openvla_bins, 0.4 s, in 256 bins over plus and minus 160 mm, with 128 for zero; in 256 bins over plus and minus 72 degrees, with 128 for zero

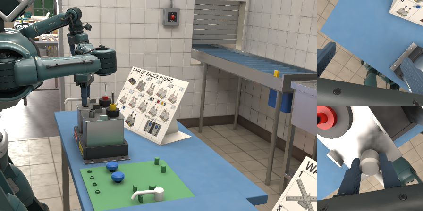R -307 -23 1592, -4 96 28, -10 28 -96, 30. L -375 -230 1823, 8 92 39, 71 22 -67, 107. Base. Camera 623, 4 -96 -28

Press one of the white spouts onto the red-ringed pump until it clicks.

128 134 130 128 128 128 45 128 128 128 128 128 128 249 128 128 128
